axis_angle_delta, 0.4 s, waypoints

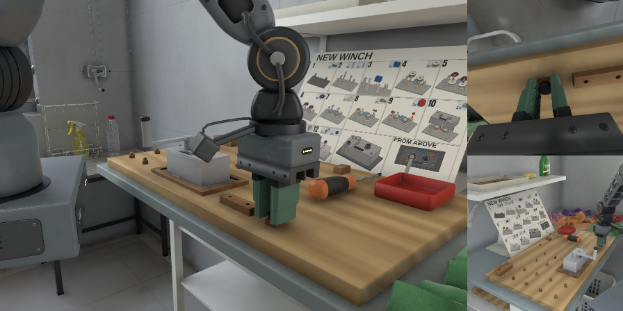R 429 -204 43, 0 0 -100, -32 95 0, 19. Camera 234 -589 219, 33 92 -24, 94 -34 0

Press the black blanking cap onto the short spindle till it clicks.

position: -0.2 1.5 1.9; gripper: 0.0
